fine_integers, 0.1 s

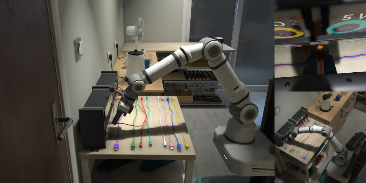R 728 85 58, 48 -3 -88, -5 -100 1, 11. Base. Camera 637 1154 624, -2 -93 -36, -100 2 -1
72840,8546,5833,30239,-770,7789,1091,0,0,0

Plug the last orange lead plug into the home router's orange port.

73952,8475,5808,30181,-759,8036,0,12,0,0
